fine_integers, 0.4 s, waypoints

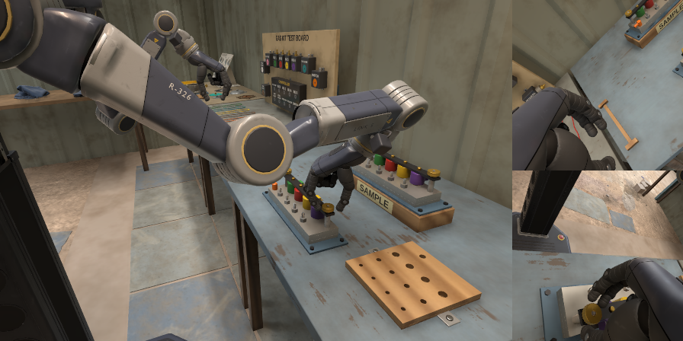R 503 -122 86, 1 -1 -100, -78 63 -1, 29, tips 15 25 124, 24 68 125, 6 69 125, -10 40 66, -22 39 60. L 375 345 253, 0 0 -100, -98 17 0, 32, tips 15 -23 124, 23 -71 126, 6 -70 125, -10 -41 66, -21 -39 59. Base. Camera 192 -610 425, 28 87 -41, 94 -32 -5
50294,-12199,8622,-13486,28354,-136,2851,1467,2497,12404,2399,6824,12526,637,6873,12512,-982,4023,6582,-2152,3913,5984,37503,34527,25292,20182,-24069,21,3210,1475,-2336,12447,2337,-7090,12582,640,-7002,12528,-1022,-4072,6619,-2138,-3863,5941,0,0,0

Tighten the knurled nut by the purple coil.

50184,-12168,8506,-15519,27250,-19,2970,1465,2408,12395,2399,6842,12529,631,6792,12502,-992,3926,6493,-2084,3952,5937,37443,34544,25380,20106,-24077,33,3283,1464,-2348,12447,2349,-7163,12582,642,-7053,12529,-1026,-4076,6637,-2105,-3866,5938,-11,-13,-3
